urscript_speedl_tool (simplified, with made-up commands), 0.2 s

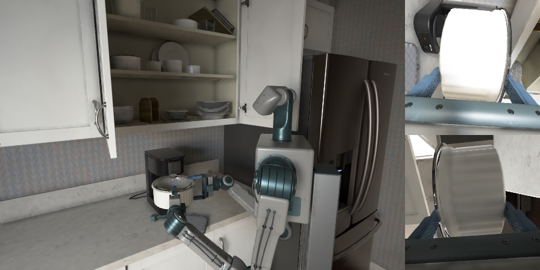R -68 478 1110, -94 1 -34, 1 100 1, 101. L -134 480 996, -14 0 99, -1 -100 0, 101. Camera 712, 0 17 98, 100 1 0

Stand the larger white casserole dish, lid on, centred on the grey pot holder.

right: speedl(in_tool([-0.007, 0.113, -0.073, 0.02, 0.19, -0.03]), a=5)
right: rq_move(112)
left: speedl(in_tool([-0.052, -0.114, 0.021, 0.00, -0.17, -0.01]), a=5)
left: rq_move(114)
